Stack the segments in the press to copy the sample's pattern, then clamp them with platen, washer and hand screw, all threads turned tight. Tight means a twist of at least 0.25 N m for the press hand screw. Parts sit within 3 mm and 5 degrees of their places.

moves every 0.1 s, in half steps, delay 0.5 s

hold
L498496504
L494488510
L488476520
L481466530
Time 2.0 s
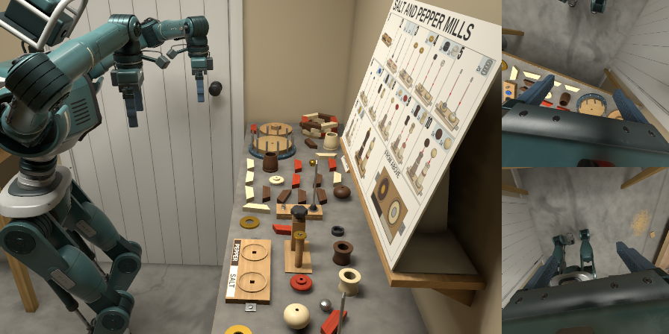C527 R427589492500600500512500401110e408546421 L457598574499600500488500599110e410558630

L481466530
L486474522
L492484512
hold
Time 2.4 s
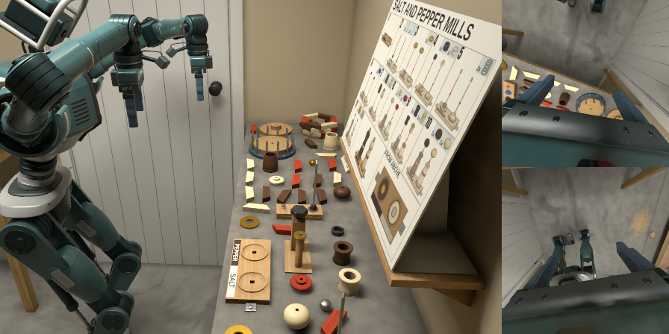C527 R427589492500600500512500401110e408546421 L456597575499600500488500599110e409558631

hold
hold
R500494500 L500494500
R500480500e500482500 L500480500e500480500
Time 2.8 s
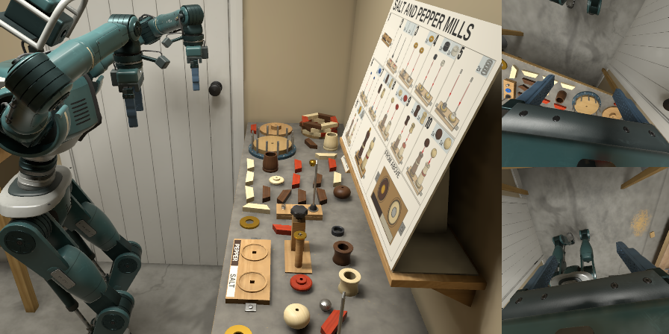C527 R427589492500600500512500401110e408546421 L452590580500600500488500599110e405556635

R500464500e500464500 L500464500e500462500
R500452500e500454500 L500452500e500452500
R500452500e500454500 L500452500e500454498
R500456500e500456500 L502454500e500454500
R500470500e500462498 L500470500e500462502
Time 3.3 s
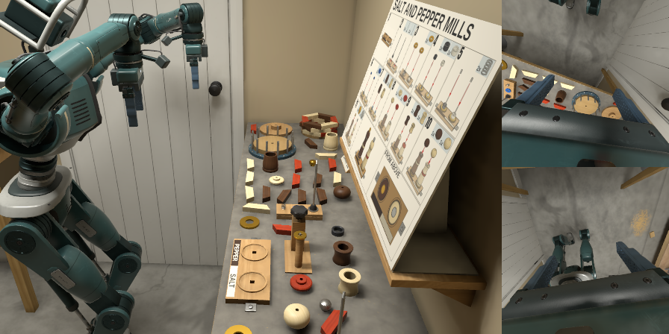C527 R427587492500600500512500401110e408545421 L452588581499600500488500599110e405554635

R500486500 L500488500
hold
hold
hold
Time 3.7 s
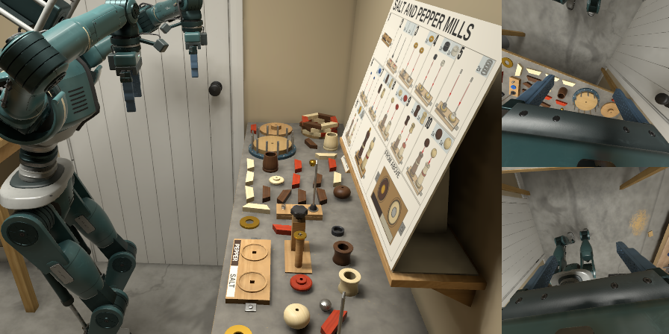C527 R427577492500600500512500401110e408535421 L452578580499600500488500599110e405544635

hold
hold
B503497497
B509493492
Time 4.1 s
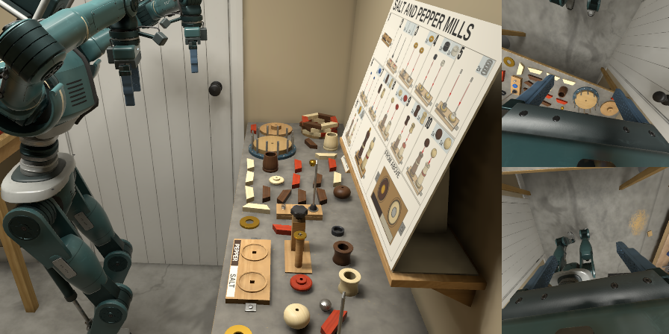C527 R427576492500600500512500401110e408532421 L452577581499600500488500599110e405542635

R502502498 B515488487
B520483482
B525478476
B530474472
B534471468
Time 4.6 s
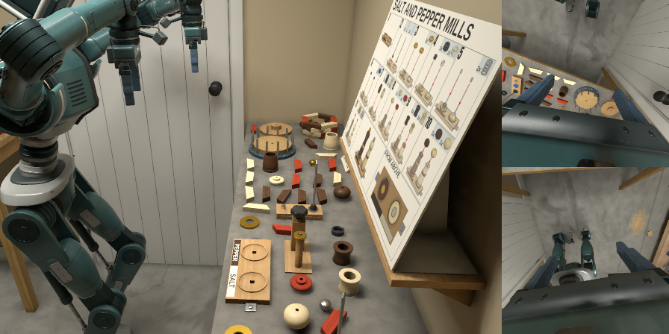C527 R427575492500600500512500401110e408532421 L453576580500600500488500599110e405542635

B538467465
B540465463
B542463460
B543461458
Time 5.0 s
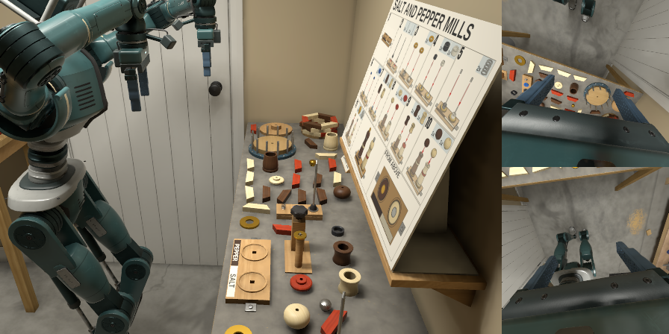C527 R435575480500600500506500400110e411532412 L466577566500600500494500600110e420542626

B545460457
B546460458
B545461458
B543461459
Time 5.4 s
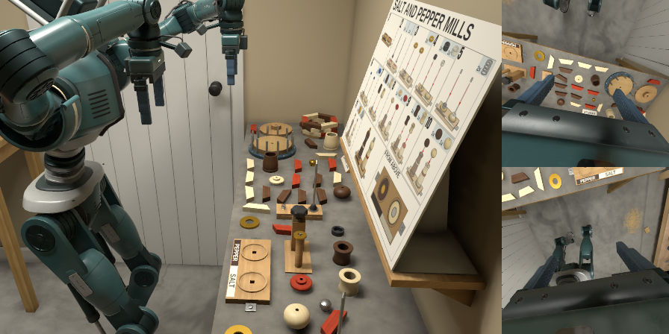C527 R447575458500600500495500400110e416533394 L488577541499600500505500600110e446542606

B540464461
B538467464
B536469467
B531473471
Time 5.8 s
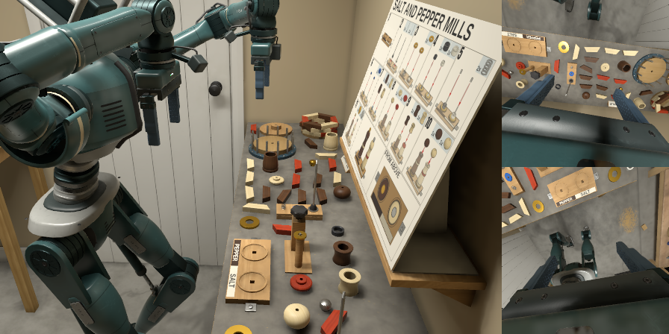C527 R459575431500600500482500402110e419533372 L509577508499600500517500598110e475542578

B527476475
B522481479
B517486484
B511491489
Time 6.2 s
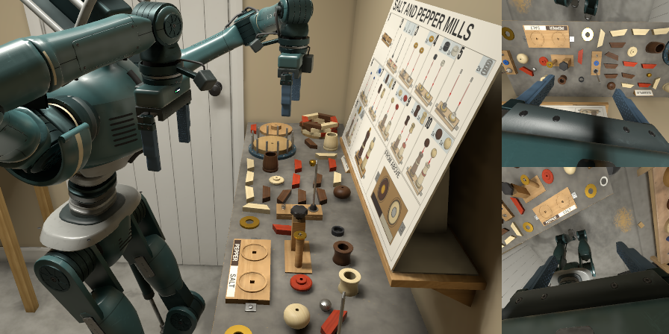C527 R465575406500600500471500404110e419533350 L524577476499600500528500596110e500542548

B506495495
hold
hold
hold
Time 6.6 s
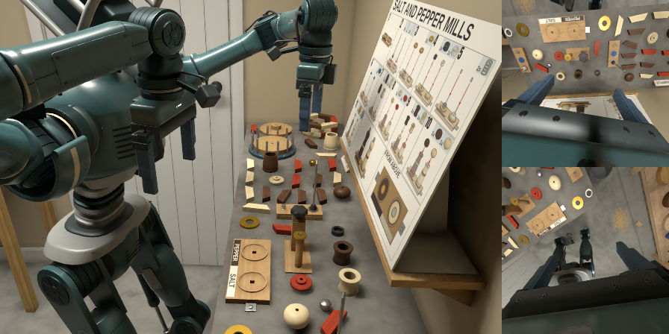C527 R468576388500600500464500407110e418533334 L532577454499600500536500593110e516542525

hold
hold
L501508493500496500460
L499518485498490501460
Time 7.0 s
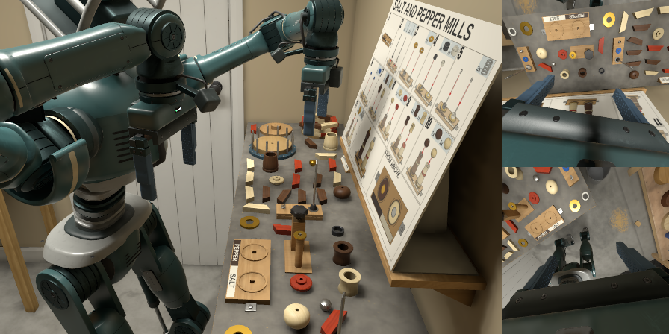C527 R468575386500600500463500407110e418533333 L533577452499600500536500593110e517542522

L501536470496480502460
L500552457494472501460
L502572438494460501460
L503586427491452500460
